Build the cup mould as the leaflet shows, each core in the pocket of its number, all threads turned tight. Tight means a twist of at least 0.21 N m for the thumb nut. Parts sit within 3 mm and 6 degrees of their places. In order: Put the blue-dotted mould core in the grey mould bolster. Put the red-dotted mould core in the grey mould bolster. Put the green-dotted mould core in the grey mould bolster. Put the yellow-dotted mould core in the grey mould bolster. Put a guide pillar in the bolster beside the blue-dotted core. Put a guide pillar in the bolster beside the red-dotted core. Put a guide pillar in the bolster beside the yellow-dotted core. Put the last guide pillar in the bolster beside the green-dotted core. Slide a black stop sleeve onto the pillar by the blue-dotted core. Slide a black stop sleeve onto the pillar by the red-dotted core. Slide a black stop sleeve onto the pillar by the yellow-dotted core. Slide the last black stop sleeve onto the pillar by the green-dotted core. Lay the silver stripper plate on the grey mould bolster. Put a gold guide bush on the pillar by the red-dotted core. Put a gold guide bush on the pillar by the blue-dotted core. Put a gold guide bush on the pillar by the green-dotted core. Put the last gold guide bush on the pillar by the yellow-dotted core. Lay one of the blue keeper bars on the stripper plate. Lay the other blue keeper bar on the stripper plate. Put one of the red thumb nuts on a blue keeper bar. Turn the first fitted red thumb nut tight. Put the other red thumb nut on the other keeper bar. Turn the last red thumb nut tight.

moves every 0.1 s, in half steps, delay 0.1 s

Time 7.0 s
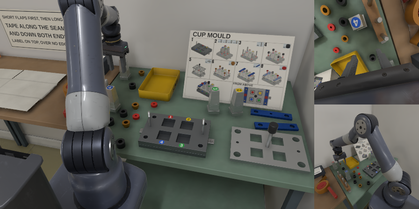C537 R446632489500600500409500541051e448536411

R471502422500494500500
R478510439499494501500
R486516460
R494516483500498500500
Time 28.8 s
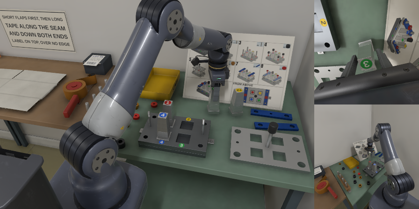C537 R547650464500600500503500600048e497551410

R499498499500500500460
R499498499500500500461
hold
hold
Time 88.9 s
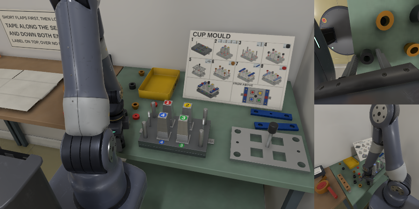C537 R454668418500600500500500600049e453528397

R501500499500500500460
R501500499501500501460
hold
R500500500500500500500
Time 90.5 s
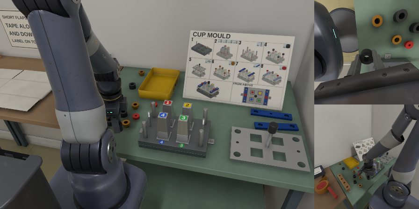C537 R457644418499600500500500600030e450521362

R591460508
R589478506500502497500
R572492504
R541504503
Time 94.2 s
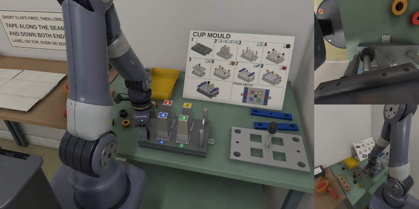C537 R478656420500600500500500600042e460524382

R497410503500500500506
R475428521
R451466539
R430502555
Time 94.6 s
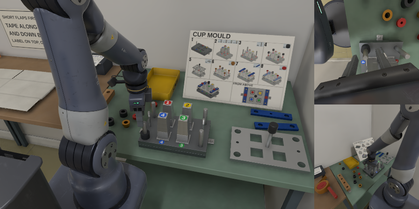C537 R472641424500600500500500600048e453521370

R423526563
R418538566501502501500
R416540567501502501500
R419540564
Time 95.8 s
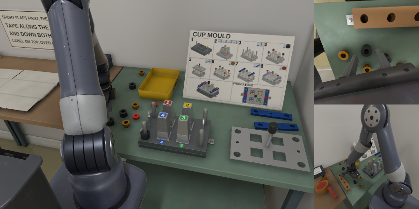C537 R439659450500600500501500600048e446531403

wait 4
R503498497
hold
hold
hold
R499514499
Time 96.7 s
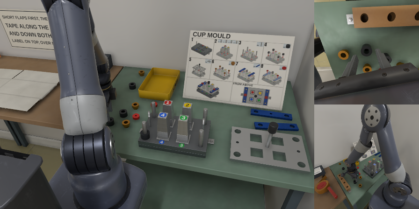C537 R440659450500600500501500600048e446531402

R499530499
R500538497
R500536497
R501526499
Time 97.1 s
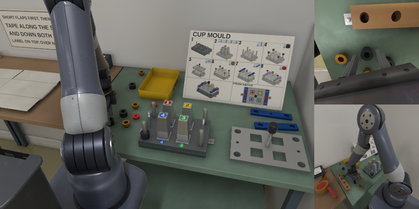C537 R439665449500600500501500600048e445533407

R501516499
hold
hold
R501498499500500500460
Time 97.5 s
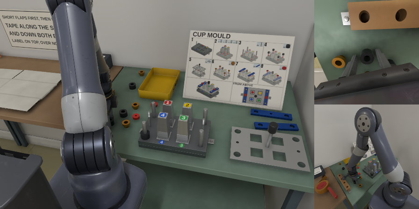C537 R439669449500600500501500600048e445535410

R501500499500500500460
R501500499500500500460
R501500499500500500462
hold
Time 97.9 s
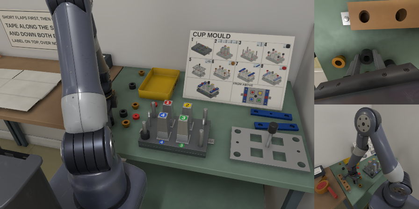C537 R439669449500600500501500600033e445535410

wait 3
R503482500
R506462500
R515444498
R530436497
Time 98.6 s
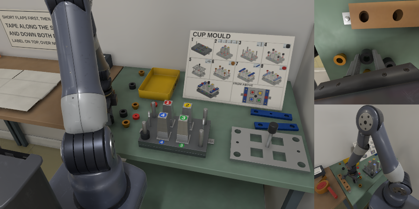C537 R440663449500600500501500600033e446532405

R555438496
R575446496
R585452497
R588454496
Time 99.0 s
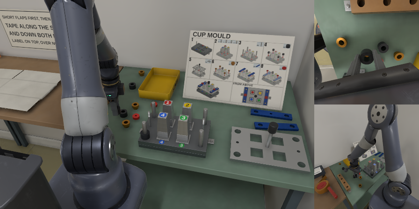C537 R453651449499600500501500600033e452527394

R589456495
R590456494
R589456495
R585458497
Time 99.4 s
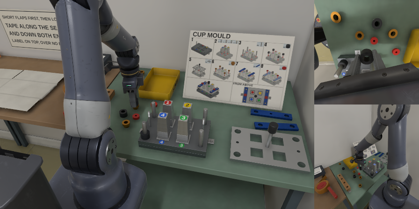C537 R472641448499600500501500600033e458525388

R569474496
R548492498
R525504499
R508510500
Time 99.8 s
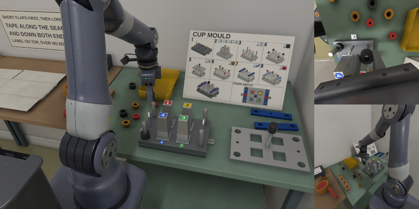C537 R485637448500600500501500600033e461525387

R501508499
hold
hold
R500508500
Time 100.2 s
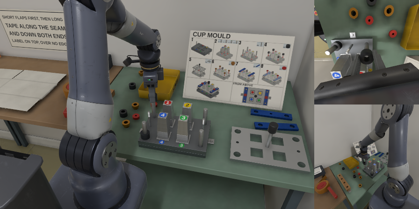C537 R486638448500600500501500600033e461526388

R500516500
R500518497
R500516497
R501512499
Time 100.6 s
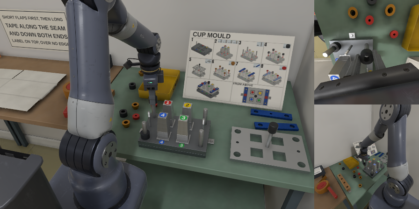C537 R486642448500600500501500600033e462527390

R500508500
hold
hold
R501500499
hold
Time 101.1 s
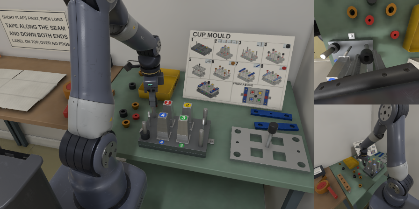C537 R486644448500600500501500600033e463527391

hold
hold
R499514499
R499530499
R501548499
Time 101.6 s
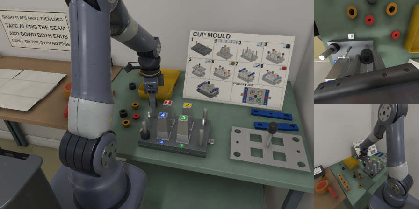C537 R485647448500600500501500600033e464528394

R501558499
R500554497
R499542499
R500526500
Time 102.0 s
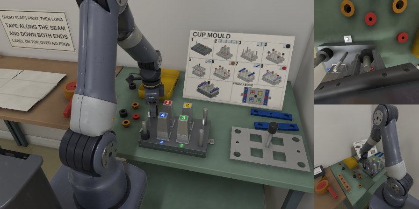C537 R486658448500600500501500600033e467532402

R500514500
hold
hold
R500502497500500500510
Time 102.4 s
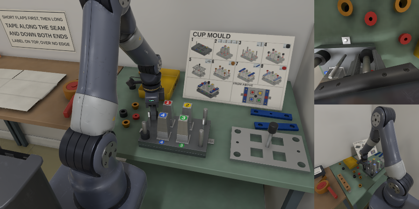C537 R486660448500600500501500600033e467533403

hold
hold
hold
R500494500
R500476500
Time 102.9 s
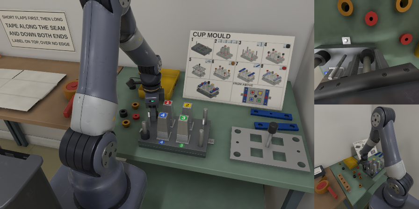C537 R485660448500600500501500600043e467533403

R501454499
R501424499
R496408502500500500506
R469434513
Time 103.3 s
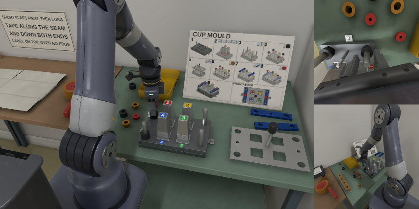C537 R486648448500600500501500600043e463527393

R442474525
R421514533
R411538538
R408548540
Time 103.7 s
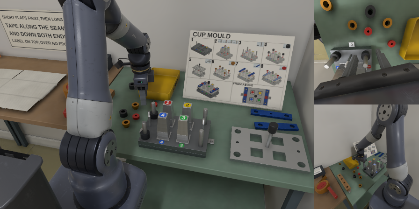C537 R474644453500600500501500600049e459527393

R410548539
R426546530
R447544522
R472532512
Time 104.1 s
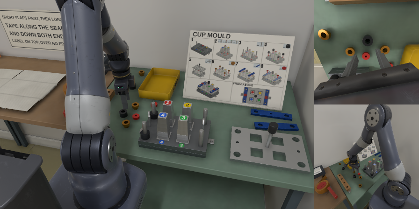C537 R454655461501600500501500600049e452533407

R492520503
hold
R501502499
hold
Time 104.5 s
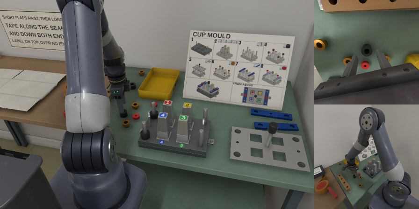C537 R452659462500600500501500600049e451535409

hold
R499514499
R499530499
R501538499
R501536499
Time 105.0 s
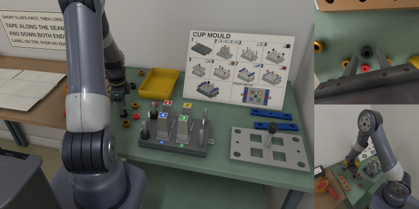C537 R452664462500600500501500600049e451537413

R501528499
R500516500
hold
hold
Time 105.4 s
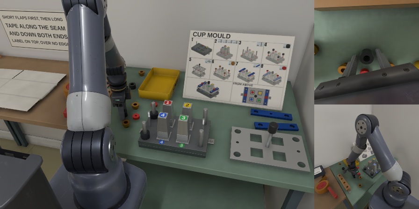C537 R452669462500600500501500600049e452539416

R500498497501500501460
R500500497501500501460
R501500499500500500460
R501498499500500500466
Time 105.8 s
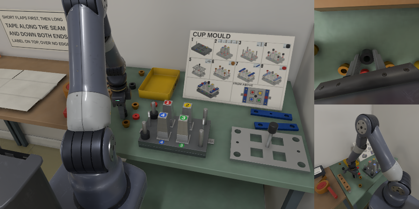C537 R452669462500600500501500600032e452539416

R501498499500500500500
hold
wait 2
R503478497
R506454497
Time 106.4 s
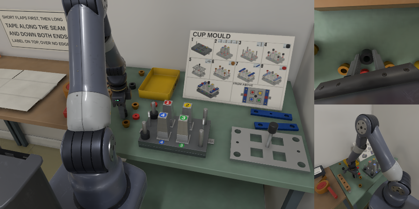C537 R452667462500600500501500600032e452538415

R518434492
R533422487
R556420481
R573422474
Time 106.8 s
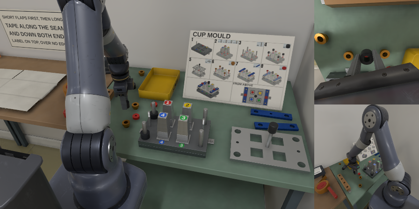C537 R459652460500600500501500600032e454531403

R579426470
R582426470
R584428471
R587434471
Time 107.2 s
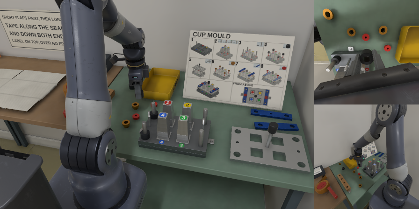C537 R477636454499600501501499600032e459526389

R592444468
R598456465
R602474463
R605492463
